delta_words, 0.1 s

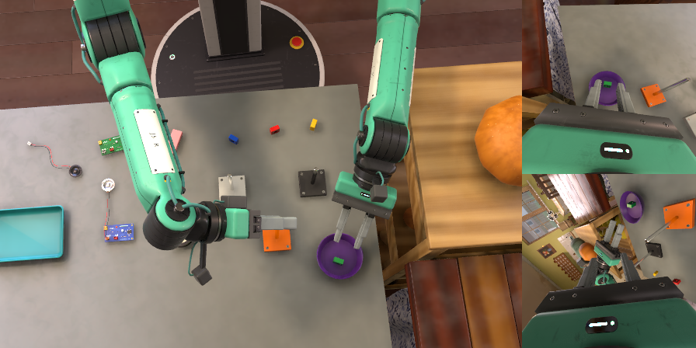R 27 1048 222, 87 48 10, -49 84 24, 44. L 159 1163 216, -26 63 -74, -94 0 33, 29. Camera 2095, -1 96 28, 100 1 0

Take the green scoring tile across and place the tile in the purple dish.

R right 0 tipaway 0 L right 5 up 23 away 12 tipaway 0
